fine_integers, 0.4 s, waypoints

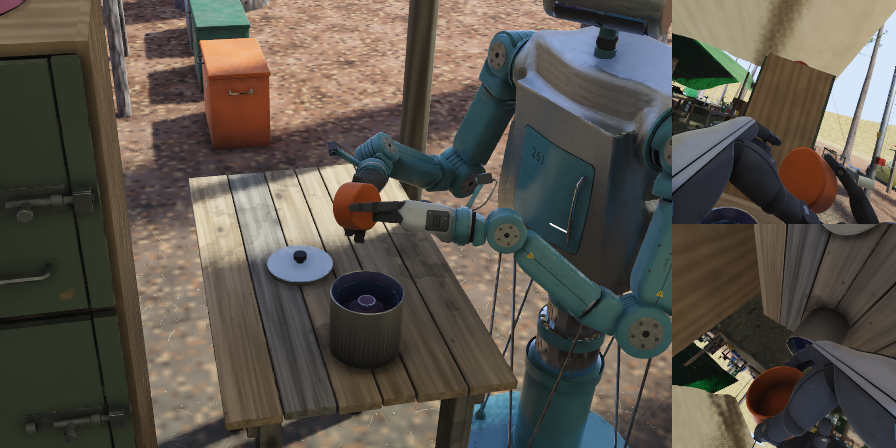R 512 -80 246, 50 71 49, 27 41 -87, 78, tips 15 0 125, 21 93 126, 4 94 125. L 495 -29 264, 37 -88 -29, -89 -25 -39, 72, tips 15 12 123, 15 -106 124, 6 -44 74. Base. Camera 1117 1037 992, -39 -76 -53, -90 44 2
51225,-8022,24640,-10225,3294,-5466,7834,1529,34,12469,2112,9347,12582,394,9391,12531,49527,-2900,26375,15567,-15834,15369,7152,1536,1184,12269,1496,-10551,12373,623,-4385,7393,0,0,0

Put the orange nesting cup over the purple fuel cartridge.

51203,-7981,24634,-10227,3297,-5459,6350,1618,1322,12559,2031,8445,12656,409,9006,12528,50449,-5078,25652,15585,-15827,15374,7201,1495,1266,12231,1488,-10573,12371,625,-4386,7342,-3,1,0
